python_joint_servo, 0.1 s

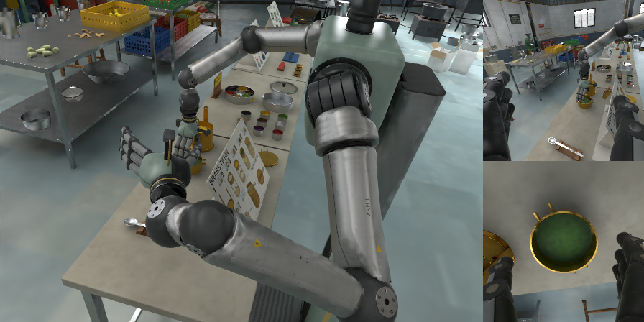R joints 77 29 -108 75 -64 -6 53, 565 -210 98, 1 -2 -100, 11 99 -1, 126, tips 0 -76 145, 23 74 147, 0 74 147, -23 74 146. L joints -31 47 55 123 -63 45 133, 404 331 499, 49 -87 -7, -86 -47 -18, 126, tips 0 76 145, 23 -74 147, 0 -74 147, -23 -74 147. Torso joints 884. Base. Camera 133 847 888, 15 -79 -59, -96 -25 9
right.servo_j([1.341, 0.514, -1.883, 1.312, -1.113, -0.106, 0.923])
right.gripper.move(0.126)
right.move_thumb(0.000, -0.076, 0.145)
right.move_index(0.023, 0.074, 0.147)
right.move_middle(0.000, 0.074, 0.147)
right.move_ring(-0.023, 0.074, 0.146)
left.servo_j([-0.536, 0.827, 0.958, 2.140, -1.092, 0.779, 2.322])
left.gripper.move(0.126)
left.move_thumb(0.000, 0.076, 0.145)
left.move_index(0.023, -0.074, 0.147)
left.move_middle(0.000, -0.074, 0.147)
left.move_ring(-0.023, -0.074, 0.147)
torso.move(0.884)
base.move(0.000, 0.000, 0.000)

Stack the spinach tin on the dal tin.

right.servo_j([1.313, 0.493, -1.879, 1.261, -1.102, -0.089, 0.932])
right.move_ring(-0.023, 0.074, 0.147)
left.servo_j([-0.537, 0.825, 0.958, 2.141, -1.092, 0.779, 2.321])
